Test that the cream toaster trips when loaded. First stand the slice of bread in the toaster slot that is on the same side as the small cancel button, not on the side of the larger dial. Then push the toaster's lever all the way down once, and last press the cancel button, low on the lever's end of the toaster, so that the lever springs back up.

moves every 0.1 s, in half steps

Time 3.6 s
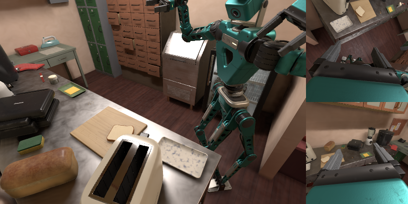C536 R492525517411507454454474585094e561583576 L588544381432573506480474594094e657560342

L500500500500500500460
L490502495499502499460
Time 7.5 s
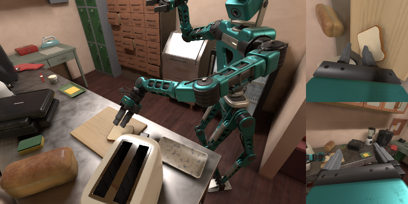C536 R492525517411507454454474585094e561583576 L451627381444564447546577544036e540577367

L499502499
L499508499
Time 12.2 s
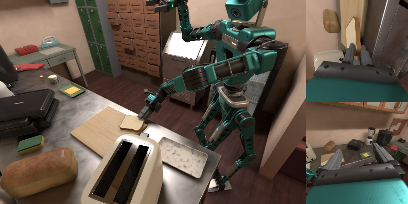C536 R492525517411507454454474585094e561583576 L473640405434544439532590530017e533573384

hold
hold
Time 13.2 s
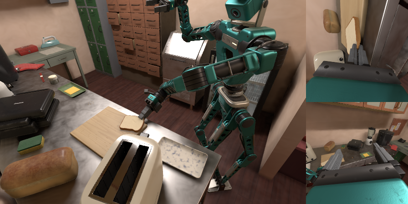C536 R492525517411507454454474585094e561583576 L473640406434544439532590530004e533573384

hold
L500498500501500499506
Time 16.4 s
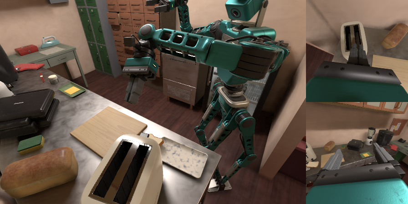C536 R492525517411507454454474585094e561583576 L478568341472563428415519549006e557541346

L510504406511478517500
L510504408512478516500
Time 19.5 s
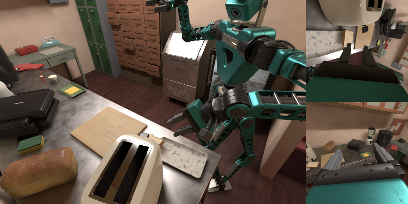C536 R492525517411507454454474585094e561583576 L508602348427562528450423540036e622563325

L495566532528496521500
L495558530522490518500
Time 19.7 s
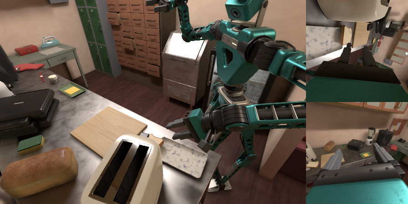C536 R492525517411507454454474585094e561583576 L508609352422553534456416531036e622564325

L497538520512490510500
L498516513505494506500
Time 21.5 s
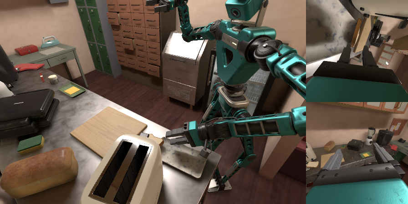C536 R492525517411507454454474585094e561582577 L506631364411541519460409508036e608566324

L496502498497502500500
L492506500494502500500
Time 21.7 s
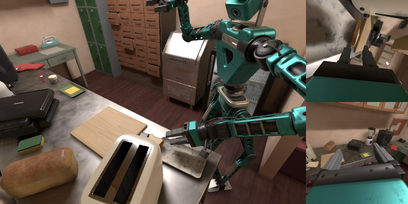C536 R492525517411507454454474585094e561582577 L506632363411541519460409509036e608566324

L483512499493504501500
L477516499490506501500
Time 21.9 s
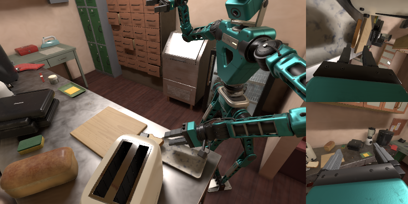C536 R492525517411507454454474585094e561582577 L504633363411541519461409512036e607568324

L476516501492506500500
L477514502494504500500
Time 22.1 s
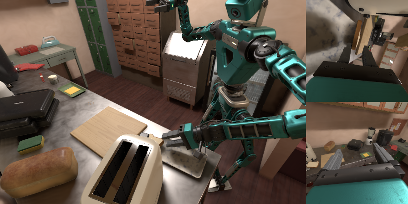C536 R492525517411507454454474585094e561582577 L502634363411541520461409516036e604569324

L477510502
L477508505
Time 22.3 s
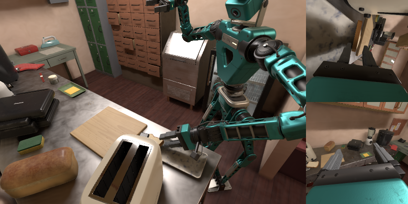C536 R492525517411507454454474585094e561582577 L499636364411542520461409518036e602571324

L479508504
L481508504
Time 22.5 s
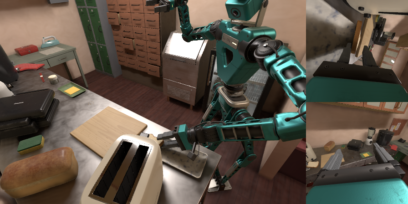C536 R492525517411507454454474585094e561582577 L497637364411542520461409517036e600572325

L487506504
L491502503
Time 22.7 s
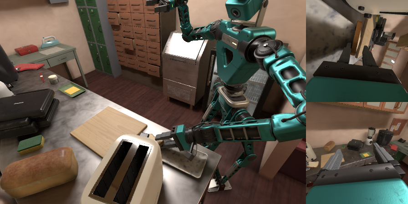C536 R492525517411507454454474585094e561582577 L495637365411542520461409517036e598573325

hold
hold
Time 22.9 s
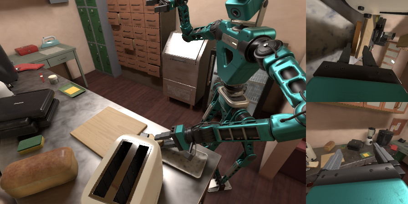C536 R492525517411507454454474585094e561582577 L495637365411542520461409517036e598574325

L500502500500500500471
hold
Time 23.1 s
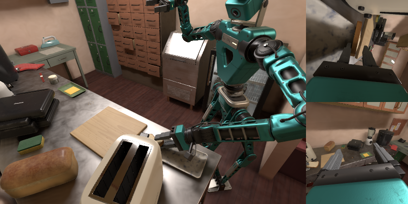C536 R492525517411507454454474585094e561582577 L495638365411542520461409517034e598574325

hold
hold
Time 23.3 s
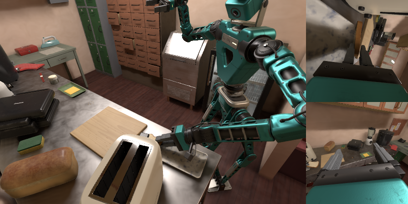C536 R492525517411507454454474585094e561582577 L495638365411542520461409517016e598574325

hold
hold
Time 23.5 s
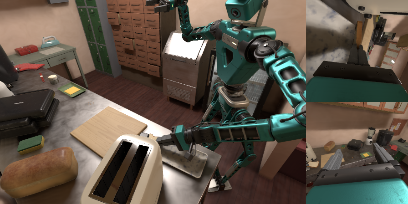C536 R492525517411507454454474585094e561582577 L495638365411542520461409517006e598574325

hold
hold
L500492503499500499500
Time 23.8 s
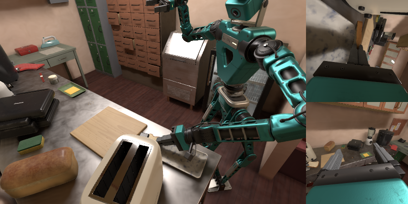C536 R492525517411507454454474585094e561582577 L495638365411542520461409517006e598574325

L498484504497500494500
L496472507498500489500
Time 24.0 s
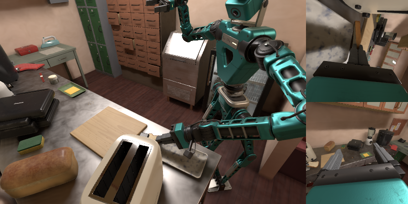C536 R492525517411507454454474585094e561582577 L494635365413545520459411518006e598572325

L495462510498500486500
L498454510495498486500
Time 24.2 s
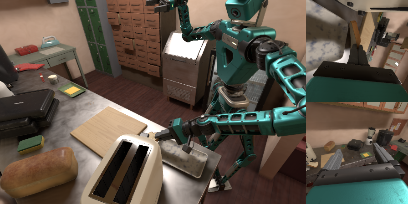C536 R492525517411507454454474585094e561582577 L494630366415549519454413519005e597569325

L498450510491498484500
L498440510486496483500
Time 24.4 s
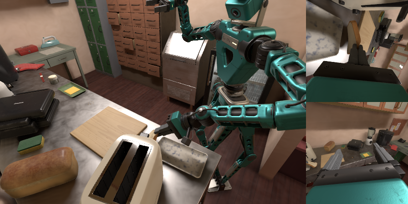C536 R492525517411507454454474585094e561582577 L493624367418555516449417522005e597565324

L501426510482492481500
L504416510478490479500
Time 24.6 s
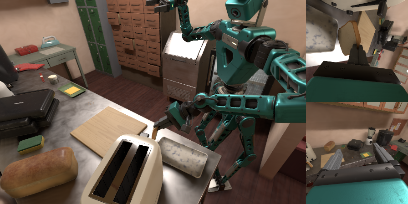C536 R492525517411507454454474585094e561582577 L494616368422562508442423527005e596562324

L504410510475490479500
L504406510472488479500e459458509
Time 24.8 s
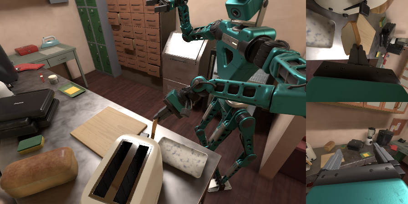C536 R492525517411507454454474585094e561582577 L494605369427568499435431531005e594559325

L505406509472488479500
L504404507472488479500
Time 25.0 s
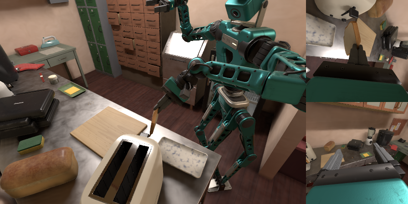C536 R492525517411507454454474585094e561582577 L495595370432573488429440536005e588554326

L503406506474486481500
L500412500474486481500
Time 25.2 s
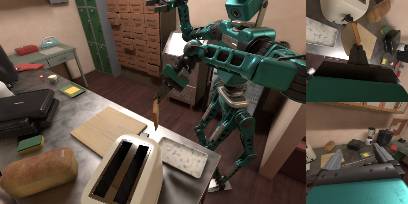C536 R492525517411507454454474585094e561582577 L495585371439576478423449538005e582548329

L498420489474488481500
L497434476476490484500e468452527
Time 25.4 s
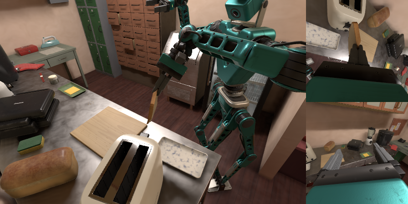C536 R491525517411507454454474585094e561582577 L495576369445577468418458539005e576542332

L493448463478490485500
L488464449481490485500
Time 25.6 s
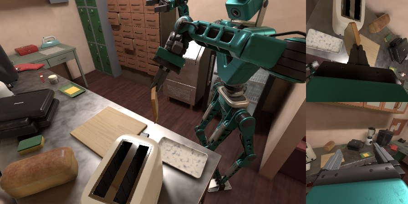C536 R492525517411507454454474585094e561582577 L494571365451577460414466539005e574538335

L484478436482490487500
L480490423482492487500
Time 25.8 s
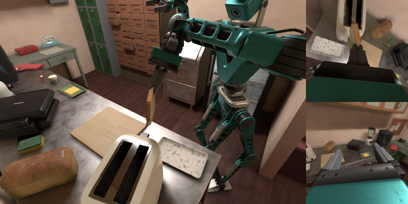C536 R492525517411507454454474585094e561582577 L492569357457577453411473538005e573537336

L477498414483494488500
L476504410485494490500
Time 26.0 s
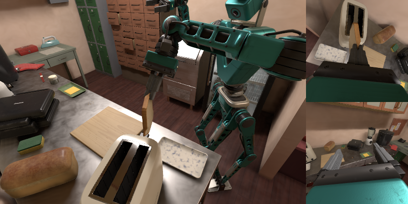C536 R492525517411507454454474585094e561582577 L489569347461576448409480537005e572537336

L476504410483492491500e496498504
L476504410483492491500
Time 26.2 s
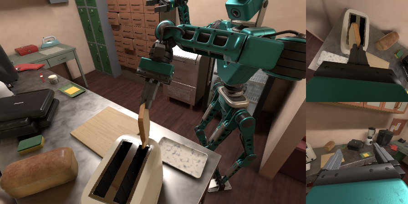C536 R492525517411507454454474585094e561582577 L487570340465575443408484536005e572537337

L477502412485494490500
L476502413483494488500
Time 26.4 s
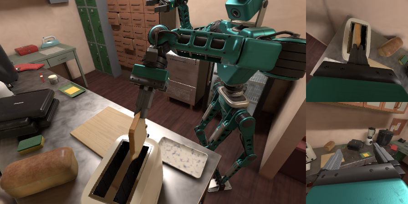C536 R492525517411507454454474585094e561582577 L484570327471572437406492534005e570538337

L477502414485494490500
L480502431488496493500
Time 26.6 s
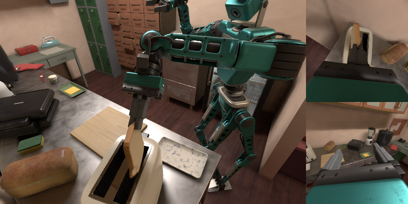C536 R491525517411507454454474585094e561582577 L482570318475570433405497532005e568538338

L486502453490496495500
L492500474493498498500
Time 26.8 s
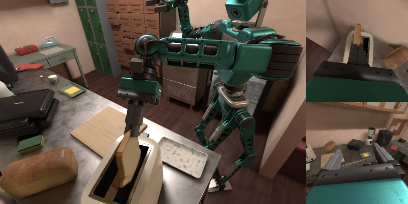C536 R492525517411507454454474585094e561582577 L480571314477568430405500530005e566539340

hold
hold
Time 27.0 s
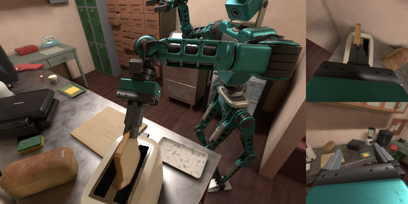C536 R492525517411507454454474585094e561582577 L480570313477567430405500531005e566539340

L500500500
hold
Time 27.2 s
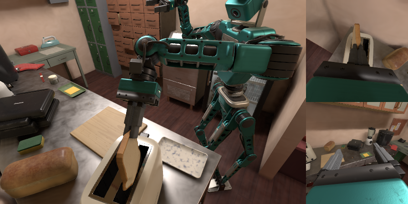C536 R492525517411507454454474585094e561582577 L480570313477567430405500531005e566539340

hold
hold
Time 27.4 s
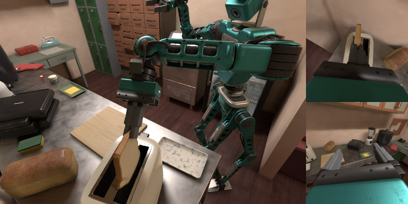C536 R492525517411507454454474585094e561582577 L480570313477567430405500531005e566539340

hold
L501504504
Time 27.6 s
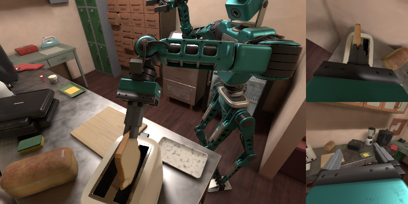C536 R492525517411507454454474585094e561582577 L480571313477567430405500531005e566539340

L503510509
L504518513500502500500
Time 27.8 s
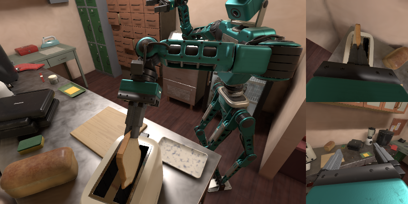C536 R492525517411507454454474585094e561582577 L481572315477567430405500531005e566539339

L505526514500504500500
L504532513e506504495
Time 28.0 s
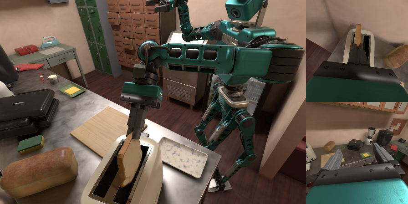C536 R492525517411507454454474585094e561582577 L481575316476567430405500533005e567540338

L503536509500502500500
L501540504
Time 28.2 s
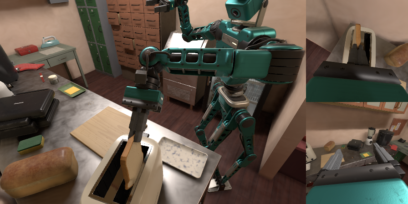C536 R492525517411507454454474585094e561582577 L481578317475567430406500533005e567541338

L501544501
L500548500
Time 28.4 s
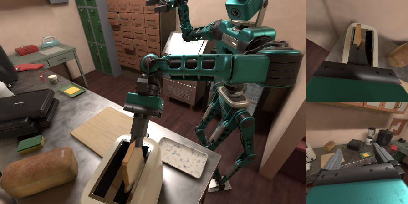C536 R492525517411507454454474585094e561582577 L482583317475567430406500533005e567543338

L500550500
L500548497500498500500
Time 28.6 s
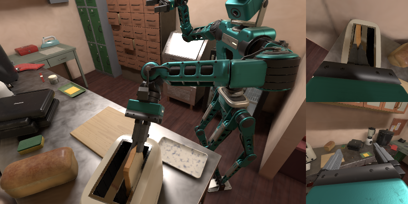C536 R492525517411507454454474585094e561582577 L482590317476567430406500533005e566545337

L497542494
L495526486500498500500
